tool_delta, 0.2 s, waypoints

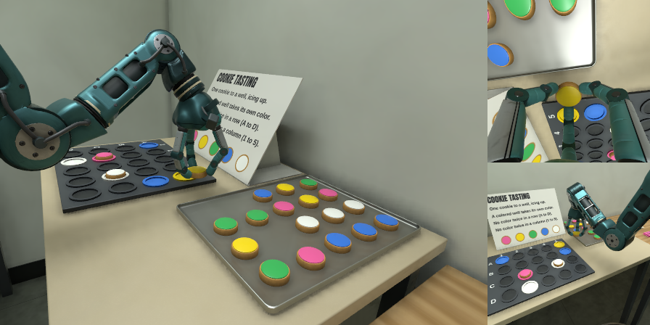R -89 223 584, 0 100 0, -100 0 7, 40, tips 0 -28 152, 24 14 152, -25 14 152. Base. Camera 296, 2 33 94, 100 -5 0

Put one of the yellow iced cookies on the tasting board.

R452526501500500483485t500508497i490495496m510494496 B500500500
